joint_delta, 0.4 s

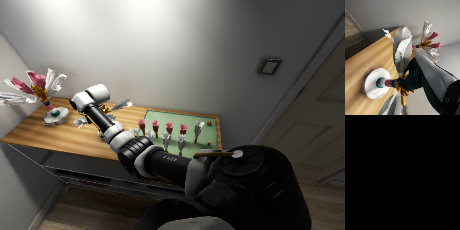R joints 49 -7 58 4 -66 -45, 698 -155 1006, 23 -27 -94, 76 65 0, 0, tips 16 35 124, 17 56 125, 7 45 63, -10 43 56, -22 42 51. Torso joints 447. Base. Head -46 46. Camera 50 -60 1551, 48 -50 -72, -72 -70 0

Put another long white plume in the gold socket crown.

R496518519562475424499t502510497i501490496m500500500r500500500l501499501 B500500500 E501500
